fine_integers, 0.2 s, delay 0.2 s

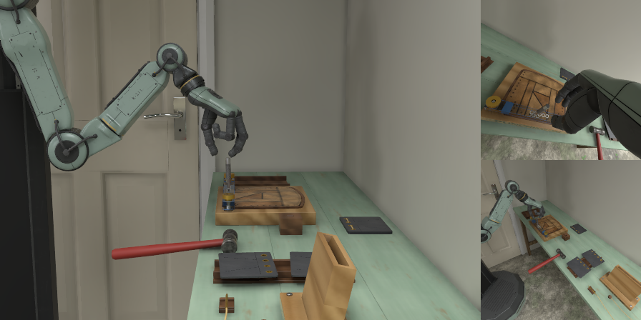R 357 417 983, 0 2 -100, 80 59 1, 31, tips 20 31 148, 31 80 150, 8 81 150, -13 48 80. Base. Camera 1588 -480 1210, -78 60 -16, 61 79 0
35663,41670,98273,-14129,-28008,-285,3052,1958,3105,14816,3061,8006,14991,779,8127,14972,-1292,4836,7965,0,0,0

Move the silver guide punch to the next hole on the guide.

34443,42533,99079,-13034,-28486,-98,2973,1959,3199,14872,3059,8032,14961,779,8128,14989,-1376,4836,7975,20,-1,2
